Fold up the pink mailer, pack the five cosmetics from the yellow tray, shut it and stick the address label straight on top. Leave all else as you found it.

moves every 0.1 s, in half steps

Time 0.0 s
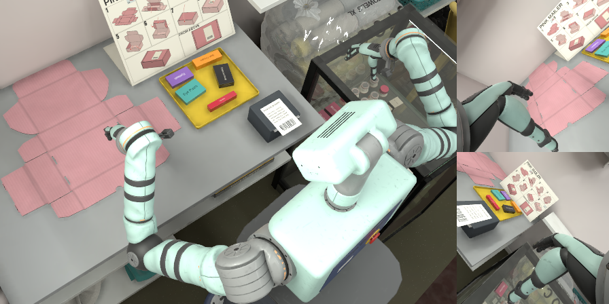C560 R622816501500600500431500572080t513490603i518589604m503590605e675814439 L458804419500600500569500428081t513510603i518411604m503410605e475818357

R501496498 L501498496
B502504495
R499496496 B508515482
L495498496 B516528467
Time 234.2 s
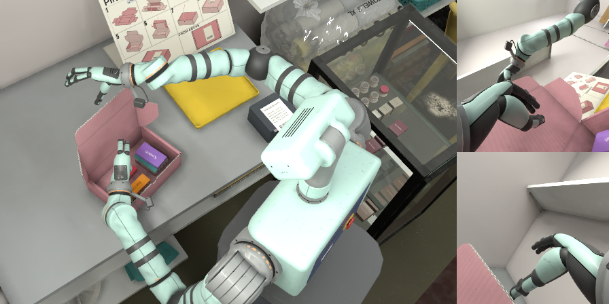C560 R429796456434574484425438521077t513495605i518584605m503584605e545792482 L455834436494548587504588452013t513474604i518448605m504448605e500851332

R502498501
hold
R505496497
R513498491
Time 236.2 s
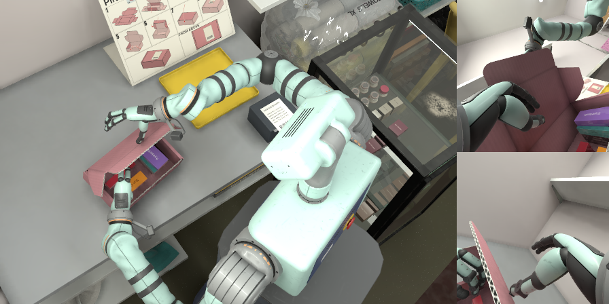C560 R456809433457588479410460516075t515496604i518584605m503584605e552801485 L457834413494551586503586449016t513475604i518447605m503445605e505852315

R496536492500492473500t499490498 L475482385479514502500t500514500i500486500m500487500
R495522496499496483500 L456474392470518501500t500515500i500485500m500486500
Rt499497499 L445468399465520499500
R502500501501500498500t499499499 L454468419469516499500m500493500
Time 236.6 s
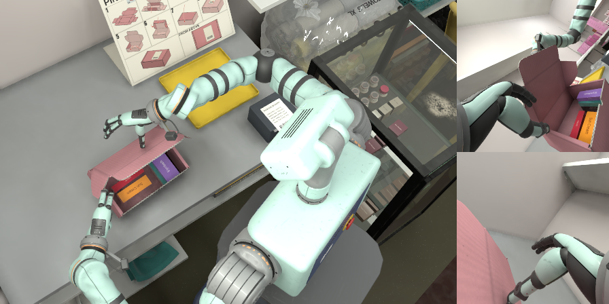C560 R455815432468592477405470513080t513488603i518584605m503584605e549798484 L447830389504569573495573431046t513490605i518431605m503431605e492838293

Rt499501500 L470474441477512499500
Rt500503501 L485484468487506500500m500499500
Rt501503501 L497492491t500501500m500501500
Rt501504501
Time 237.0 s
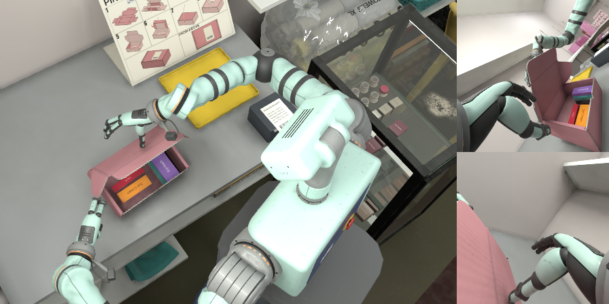C560 R456815432468592478405471513080t511490603i518584605m503584605e549797484 L444827383507574567492567426049t513491604i518430605m503429605e486829288

Rt501504501
Rt502503501
hold
Rt502501500
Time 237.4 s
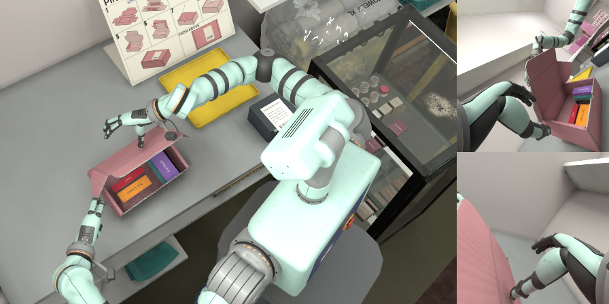C560 R455815432468592478405470513077t512495604i518584605m503584605e549797484 L444827383507574567493567426049t513492604i518430605m503429605e486829288

Rt502501500 L504498501
hold
hold
R504492501501504498500t501499500
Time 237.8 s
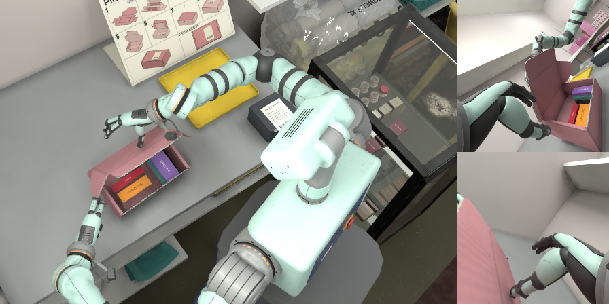C560 R455814432468592478405471514075t513496604i518584605m503584605e549797484 L444828383507574567493567426049t513492604i518430605m503429605e486829288

R504486501503508497500
R504482501506514495500t501498500
R503478503506518494500
R501476504504514493500t501498500
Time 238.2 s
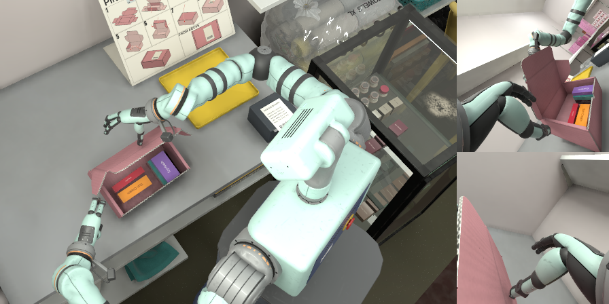C560 R455811433470594484406474523076t513495605i518584605m503584605e546794483 L444828383507574567493567426049t513492604i518430605m503429605e486830288

R499476504502508494500
R498476506499502496500
R496476507499500496500
R495480511
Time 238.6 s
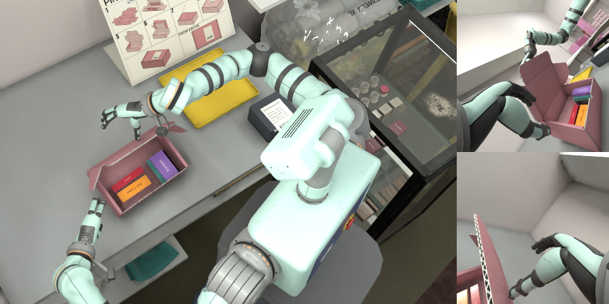C560 R454806435474595485406478524077t513495605i518584605m503584605e544789482 L444828384507574567493567426049t513492604i518430605m503429605e486829288

R495482511
R494484513500500500500t500499500
R492486512
R492488512
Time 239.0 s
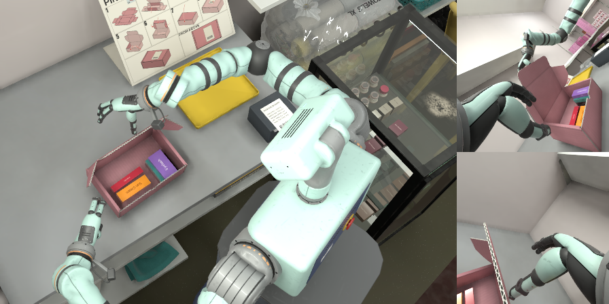C560 R452804437474595485405478524077t513494605i518584605m503584605e543787482 L444828383507574567493567426049t513492604i518430605m503429605e486829288

R492488512
R491488516t500499499
R488490519
R484488524t500499499
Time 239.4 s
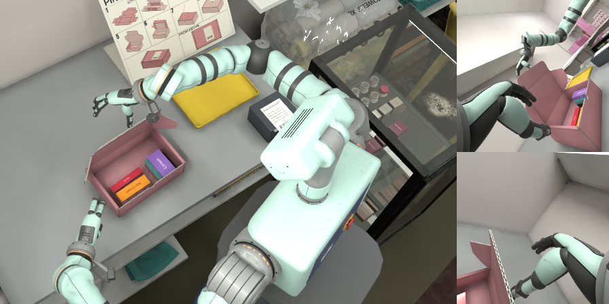C560 R449802440474595485405478524076t513495604i518584605m503584605e543786482 L444828383507574567493567426049t513492604i518430605m503429605e486829288

R481486528
R474482536501500503500
R471480541501502504500t500504500i500497500m500498500
R477474541503506505500t500510500i500492500m500492500
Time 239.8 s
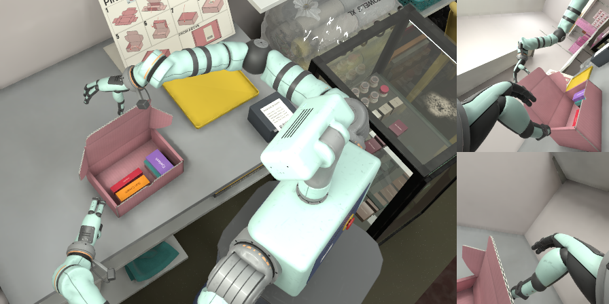C560 R442799449473595485406477525073t513496604i518582605m503583605e541784480 L444828383507574567493567426049t513492604i518430605m503429605e486829288

R486468538506510506500t500514501i500488500m500488500
R499464529510514509500t500513500i500489500m500488500
R513462519512518510500t500513500i500489500m500488500
R529474503512520508500t500510500i500489500m500488500
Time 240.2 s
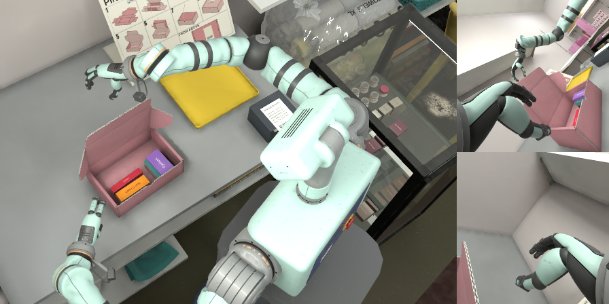C560 R442792455466594496411469534044t512512604i518568605m503569605e541780481 L444828383507574567493567426049t513492604i518430605m503429605e486829288

R541488490512520508500t501508500i500495500m500498500
R549498484514520509500t500499500m500499500e512496510
R550502480514520509500t500499500i500499500m500499500
R543502482511516505500t501511498i500490499m500493499
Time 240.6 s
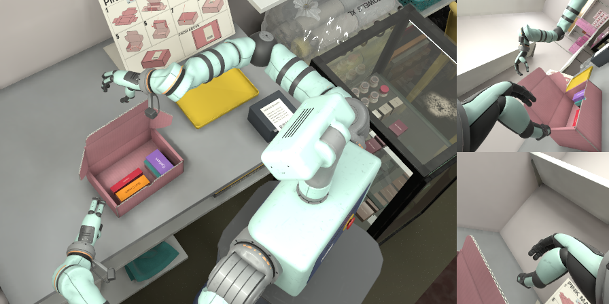C560 R451791452460591510419459543037t513515605i518564606m503565605e544779483 L444828383507574567493567426049t513492604i518430605m503429605e486829288

R531500489508512502500t500501500i500497500m500498500
R516500495t500506499i500496499m500497499
Rt499496500i500503500m500500501
R504498499500500500500t500498500m500499500
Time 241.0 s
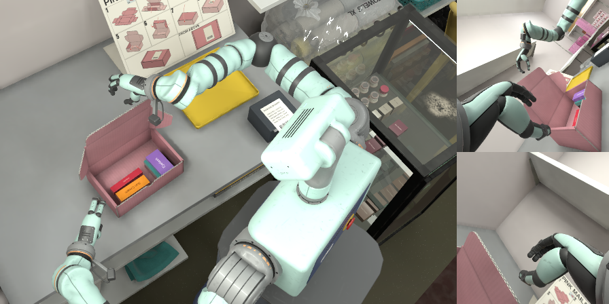C560 R454792451460590514421458545029t513519604i518560605m503562605e544780483 L444828383507574567493567426049t513492604i518430605m503429605e486829288

hold
R505498497497502501500
R510504486490510512500
R517514474480516523500
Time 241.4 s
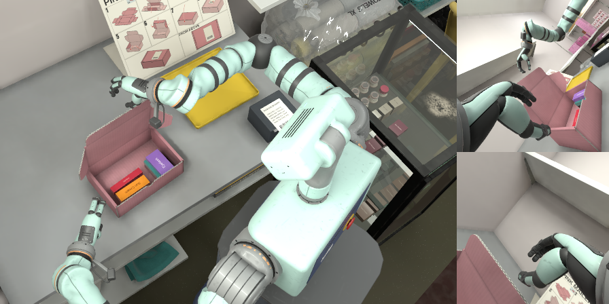C560 R455793448455588512426456551031t513518604i518561605m503561605e544781483 L444828383507574567493567426049t513492604i518430605m503429605e486829288

R517528472480518525500
R513540479483516522500t500502500i500498500m500497500
R507542492490510514500t500504500i500496500m500495500e504536495
R502536501i500496500
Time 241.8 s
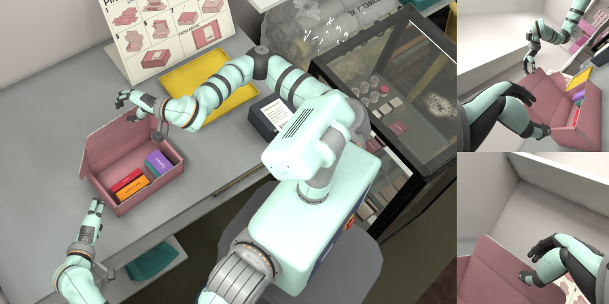C560 R456800445445583507437453562027t513519604i518560605m503559605e544792482 L444828383507574567493567426049t513492604i518430605m503429605e486829288

R501520504t500503500i500496500m500495500
R501508503t500503500i500496500m500495500
Ri500496500m500495500
Rt499503500i500496500m500495500
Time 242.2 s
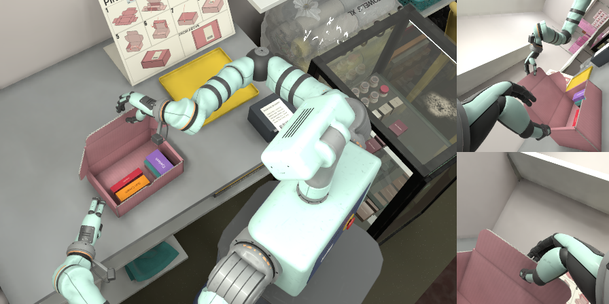C560 R456804445444583507438453562018t513523604i518554605m503552605e545793482 L444828383507574567493567426049t513492604i518430605m503429605e486829288

Rt499503500i500496500m500495500
Rt500503500i500496500m500495500
Rt500503500i500495500m500495500
Rt500503500i500495500m500495500
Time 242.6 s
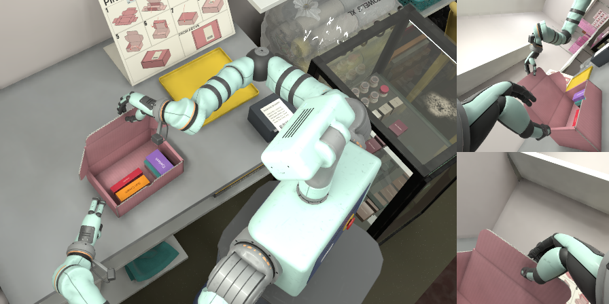C560 R456804445445583507438453562009t513526604i518549605m503547605e545793482 L444828383507574567493567426049t513492604i518430605m503429605e486829288

R504496499t500503500i500495500m500495500
R507498498503500503500t500504500i500495500m500496500
R511502491510500509500i500495500
R515506486514500515500t500504501i500496500
